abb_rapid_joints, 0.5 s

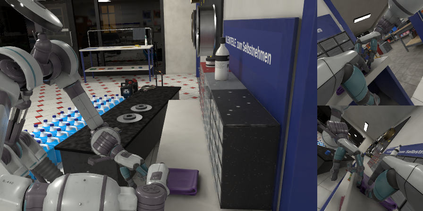R joints 63 62 -47 81 146 -69 -100, 678 -340 863, 13 60 -79, 3 79 61, 2, tips 21 42 153, 24 75 155, 9 54 93. L joints 50 5 -64 108 -21 -59 45, 601 -298 822, 46 -26 -85, -73 42 -53, 54, tips 22 -7 153, 21 -109 154, 9 -54 93. Torso joints 443. Camera 765 -1116 1422, -11 95 -31, 99 10 -5
T_ROB_R: MoveAbsJ [62.6,62.1,-46.5,81.3,146.1,-69.0,-100.3], vmax, fine, tool0;
T_ROB_R: g_MoveTo 2.4;
T_ROB_R: Set_thumb [21.0,41.6,153.1];
T_ROB_R: Set_index [23.9,74.7,155.1];
T_ROB_R: Set_middle [8.7,54.0,92.6];
T_ROB_L: MoveAbsJ [50.0,5.0,-63.5,107.9,-21.2,-59.1,45.3], vmax, fine, tool0;
T_ROB_L: g_MoveTo 53.8;
T_ROB_L: Set_thumb [21.5,-7.5,153.2];
T_ROB_L: Set_index [21.3,-109.0,154.4];
T_ROB_L: Set_middle [8.7,-54.4,93.1];
Set_torso [443.1];

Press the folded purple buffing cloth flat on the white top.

T_ROB_R: MoveAbsJ [61.6,62.7,-46.2,82.3,146.4,-68.4,-100.7], vmax, fine, tool0;
T_ROB_R: g_MoveTo 3.2;
T_ROB_R: Set_thumb [21.2,41.3,153.2];
T_ROB_R: Set_index [23.8,74.7,155.1];
T_ROB_R: Set_middle [8.7,54.0,92.7];
T_ROB_L: MoveAbsJ [50.0,4.9,-63.6,107.6,-21.2,-59.0,45.3], vmax, fine, tool0;
T_ROB_L: g_MoveTo 52.9;
T_ROB_L: Set_thumb [21.6,-7.2,153.1];
T_ROB_L: Set_index [21.2,-107.2,155.3];
T_ROB_L: Set_middle [8.7,-54.4,93.2];
